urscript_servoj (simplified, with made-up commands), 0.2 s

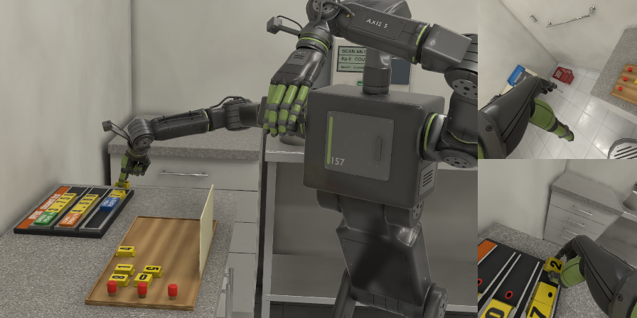R joints 108 128 -112 93 37 -87 130, 55 -776 46, 18 -31 -93, -88 -47 -1, 15, tips 15 26 124, 15 68 125, 6 45 62, -10 43 56, -22 42 51. L joints 128 17 -83 95 91 -97 79, 426 -8 403, 0 0 -100, -100 0 0, 96, tips 15 12 123, 21 -106 124, 4 -106 125, -13 -107 122, -28 -104 102. Torso joints 441. Base. Camera 1494 594 671, -80 -53 -27, -56 83 3
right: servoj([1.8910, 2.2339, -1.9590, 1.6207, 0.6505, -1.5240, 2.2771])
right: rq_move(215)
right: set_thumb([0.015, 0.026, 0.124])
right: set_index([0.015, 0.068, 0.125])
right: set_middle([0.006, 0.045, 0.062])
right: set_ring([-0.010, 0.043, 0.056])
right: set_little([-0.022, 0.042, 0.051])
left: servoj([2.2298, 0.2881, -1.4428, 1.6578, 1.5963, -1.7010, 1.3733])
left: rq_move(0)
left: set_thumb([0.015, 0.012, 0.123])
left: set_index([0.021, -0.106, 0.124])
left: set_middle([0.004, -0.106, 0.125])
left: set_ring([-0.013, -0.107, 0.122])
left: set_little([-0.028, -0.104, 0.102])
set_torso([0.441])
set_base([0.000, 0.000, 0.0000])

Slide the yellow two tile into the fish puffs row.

right: servoj([1.8979, 2.2292, -1.9918, 1.6193, 0.6345, -1.5112, 2.3038])
right: rq_move(255)
right: set_thumb([0.017, 0.044, 0.119])
right: set_index([0.018, 0.050, 0.120])
right: set_middle([0.006, 0.045, 0.063])
right: set_little([-0.021, 0.041, 0.052])
set_base([0.000, 0.000, -0.0005])
